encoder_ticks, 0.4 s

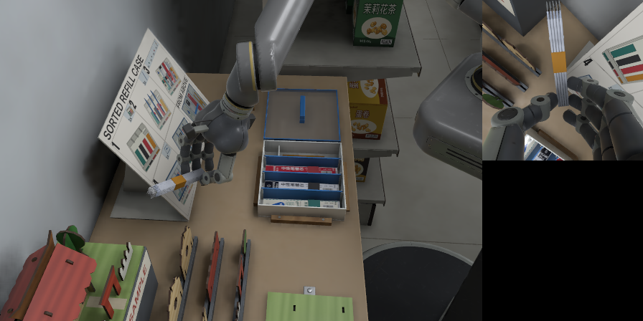R joints 9 66 71 118 93 -60 -33, 476 422 168, 31 31 -90, 93 -29 22, 14, tips 0 -19 175, 30 15 177, 0 18 178, -30 12 177. Torso joints 851. Base. Camera -67 861 894, 49 -50 -71, -75 -66 -4
2154,2797,2860,3387,3110,1365,1668,14,0,-19,175,30,15,177,0,18,178,-30,12,177,851,0,0,2048

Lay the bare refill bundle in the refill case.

2269,2756,2851,3532,2970,1393,1345,1,0,-14,173,30,13,176,0,10,175,-30,13,177,852,0,0,2048
